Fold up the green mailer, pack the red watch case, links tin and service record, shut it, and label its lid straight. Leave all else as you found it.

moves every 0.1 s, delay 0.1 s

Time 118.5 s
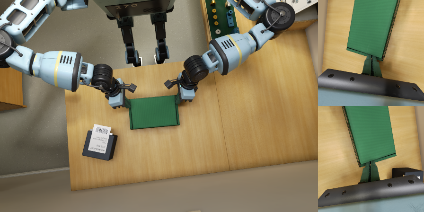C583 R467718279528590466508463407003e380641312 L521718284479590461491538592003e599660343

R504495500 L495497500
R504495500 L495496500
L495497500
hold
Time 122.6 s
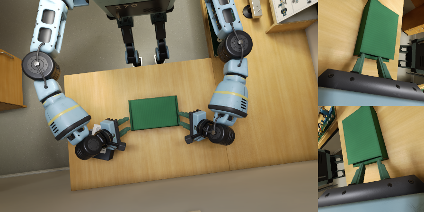C583 R467716260548578540508541409035e399660303 L524716265447579530492459591035e570667324

R493497507484500503500 L507497508485499494500
R494498508484500503500 L507498509485499494500
R494499507483500503500 L506499509485500494500
R495500507483499503500e478481510 L505499509484500493500
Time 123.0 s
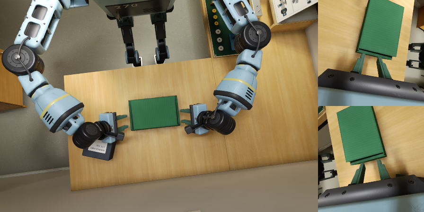C583 R464715263544587522507521402035e386653307 L526715269453587513489479597035e586663332

R497501509483499503500 L503501510484500493500
R498502510484500503500 L501501510484500494500
R499504509484500503500 L500504511485500494500e518491515
R500504509483500503500 L499504510484500494500
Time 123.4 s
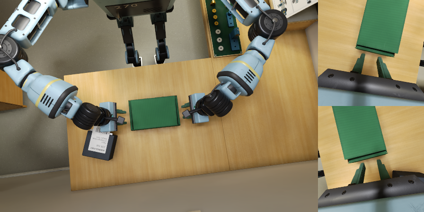C583 R463716267540592499507496400035e379646311 L527716273462592491488504599035e596659340

R500504509483500503500 L498504510484500494500
R500503509484499503500e498481506 L498503510485499493500
R500504509484499503500e500484505 L498505509485499493500
R500504509484500503500e499493502 L498505509485500494500
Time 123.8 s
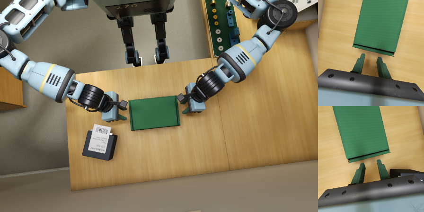C583 R463718271535590473509468406035e377639314 L527718278472590466489532594035e601657345

R500504506489500502500e498500500 L498504507490500496500
Re499500501
hold
hold
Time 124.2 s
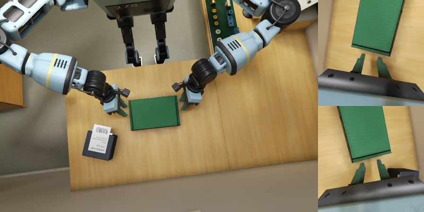C583 R463718273534587465509459409035e377639314 L526718279475587458490541591035e602657346

R500500500
hold
R500499501
R500499501
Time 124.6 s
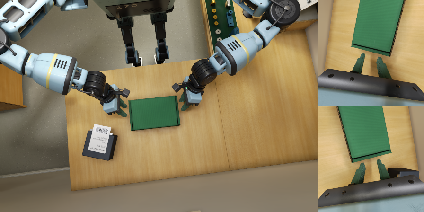C583 R463718273534587465509460409035e377639314 L526719279475587459490540591035e602657346

hold
hold
L496492499505500500500
L492483498511500499500
L490478498514500499500
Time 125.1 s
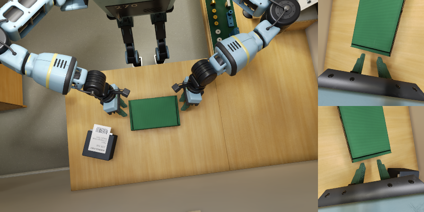C583 R463718273534587465509460409035e377639315 L525716279475590463490536593035e599654343

L490480499514500500500
L494488499509500500500
L498496500
hold
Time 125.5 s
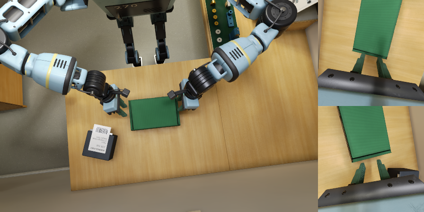C583 R463718273534587465509460409035e377639314 L522710278476595478491520597035e595651339

hold
L482500500501499499500
L466502501502499498500
L460508501502500498500e471496479
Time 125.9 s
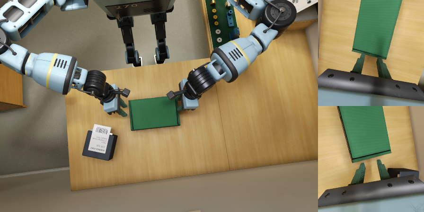C583 R463718273534587465510460409035e377639315 L517710279477595479490519598035e589651335

L466513500502500498500
L480509501
hold
L500500500
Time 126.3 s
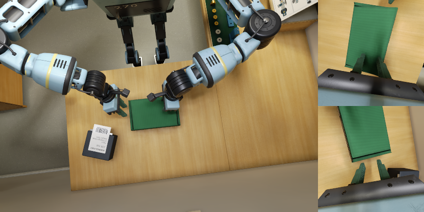C583 R463718273534587465509460409035e377639314 L505713279480596481490518598035e582651330

hold
L499501500
L500506500
L500511500
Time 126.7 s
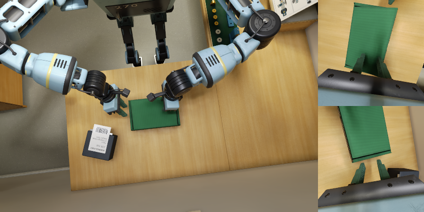C583 R463718273534587465509460409035e377638315 L505714279479596480490518598035e582651330

L500513500
L501513499
L501512499
L501511499
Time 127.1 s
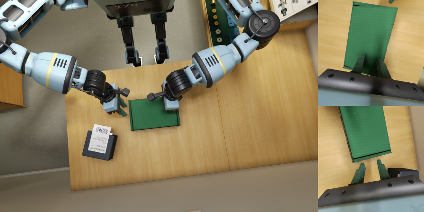C583 R463718273534587465509460409035e377639314 L505715279479596481490518598034e582652330

L501510499
L500509499
L500508499
hold
L501507499
hold
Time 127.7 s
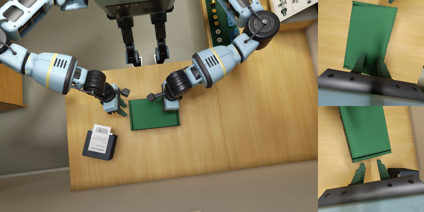C583 R463718273534587465509460409035e377639314 L505715279479596481490517598035e582652330

hold
R501494501498494501540 L500496499500500500540
R502489502496487502540 L501486500500501500540
R502488502495483503540 L501484500497507499540
R502490503495482503536 L502489501494513499528
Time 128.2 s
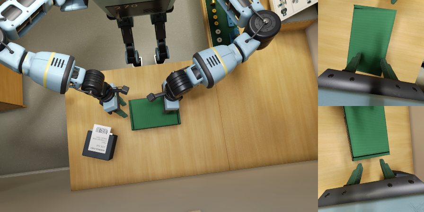C583 R463715274537587466525456414065e375637316 L506711279479596481495518598072e582650331

R502491503495483503500 L503494501493516499500
R502492502495483503500 L504495501494517498500
R503492502495482503500 L503495501494517498500
R503492503495482503500 L503495501494516499500
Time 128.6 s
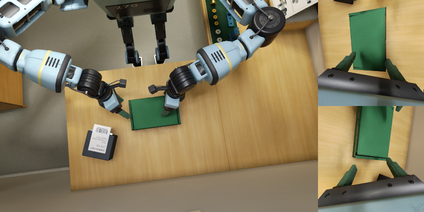C583 R464711275541586470549452427086e374636317 L507708280475594478520527594085e585650333

R505493504495483503500e500497501 L503496502494516499500
R506495503495483503500e501498500 L503496502494517499500
R507496503495482503500e502499499 L504496502494517499500
R508497503495482503500 L505498502494516498500
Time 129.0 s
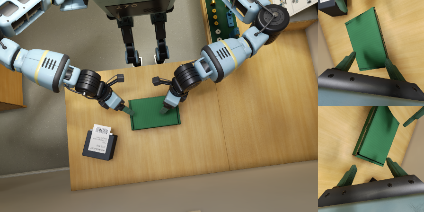C583 R467708276545586476568450446086e374635317 L508706280471593477543535583085e589651335

R509497503494483502500 L505497502494516499500
R508500504495483503500 L505500502494517499500
R508500503495482503500 L506500502494517499500e509501507
R509500503495482503500 L506501502494516498500
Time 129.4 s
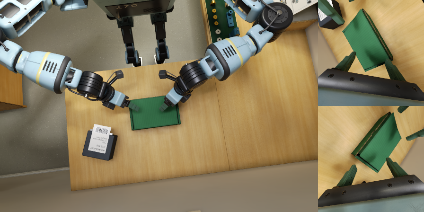C583 R471707278547586481581449471086e376637316 L511706281466591476563540567085e593652338

R508502503495483503500 L505502502494516498500
R508502503495483503500e507502495 L504503502494516499500
R507504503495482503500 L503505502494517499500
R507506503495483503500 L502506502494517499500
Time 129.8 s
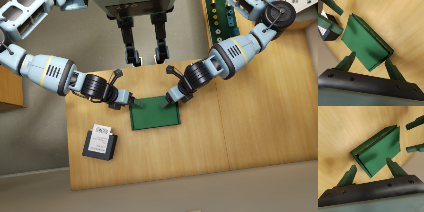C583 R474708279547587487588452497086e378639314 L512707282462590477578544545085e596654340

R507512504495484502500 L501506502494517499500
R506515504496487502500 L500505501494516498500
R503511503498493501500 L500506501494516498500
R501504501 L499507501494516499500
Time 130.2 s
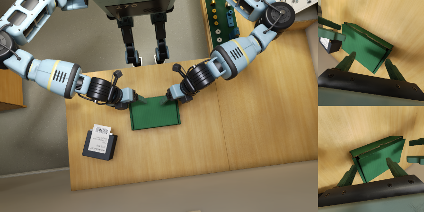C583 R476713281547588491588455516086e381643311 L513709283459589479587545520085e597657341

L498512502495514499500
R500500500500500500500 L497516503496512499500
R500500500 L498512502
L500505501499502500500
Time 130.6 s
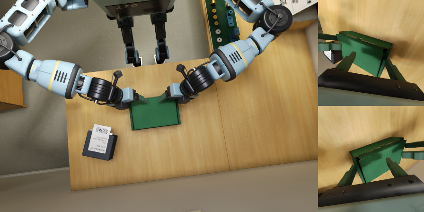C583 R476713281547588491588455516086e381643311 L512715284456588482589545502085e597661341

hold
hold
R503500501500499500500 L497498502500499500500
R506500503500498500500 L493497504500498500500
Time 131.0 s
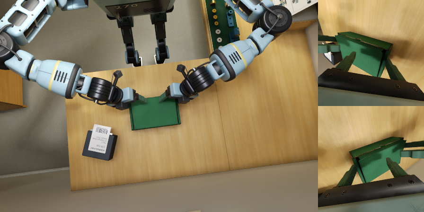C583 R477713281547588491588455517086e381643311 L511715284456588481589545502085e597661341

R508500503500498500500 L491498503500498500500
R508500502e509497497 L492500501
R505501500 L495500499e495496496
R504500500
